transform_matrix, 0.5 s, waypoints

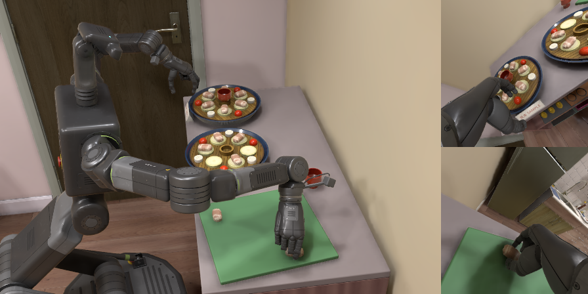R 491 -528 30, -1 0 -100, -39 -92 0, 15, tips 15 26 124, 15 69 125, 7 44 74, -10 40 66, -21 39 59. L 401 295 118, -1 0 -100, -97 26 0, 62, tips 15 -8 124, 24 -85 126, 6 -86 126, -10 -40 66, -22 -39 60. Base. Camera 54 -1394 1063, 22 78 -58, 95 -31 -5
right matrix: 0.921 -0.390 -0.007 0.491 -0.390 -0.921 0.003 -0.528 -0.007 0.000 -1.000 0.030; gripper: 0.015; thumb: 0.015 0.026 0.124; index: 0.015 0.069 0.125; middle: 0.007 0.044 0.074; ring: -0.010 0.040 0.066; little: -0.021 0.039 0.059
left matrix: -0.257 -0.966 -0.005 0.401 -0.966 0.257 -0.002 0.295 0.003 0.005 -1.000 0.118; gripper: 0.062; thumb: 0.015 -0.008 0.124; index: 0.024 -0.085 0.126; middle: 0.006 -0.086 0.126; ring: -0.010 -0.040 0.066; little: -0.022 -0.039 0.060
base: 0.000 0.000 0.000

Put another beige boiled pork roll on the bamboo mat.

right matrix: 0.921 -0.390 -0.007 0.491 -0.390 -0.921 0.003 -0.528 -0.007 0.000 -1.000 0.043; gripper: 0.010; thumb: 0.015 0.029 0.124; index: 0.015 0.065 0.124; middle: 0.006 0.043 0.071; ring: -0.010 0.040 0.063; little: -0.021 0.039 0.058
left matrix: -0.257 -0.966 -0.004 0.401 -0.966 0.257 -0.002 0.295 0.003 0.004 -1.000 0.118; thumb: 0.015 -0.007 0.124; little: -0.021 -0.039 0.060
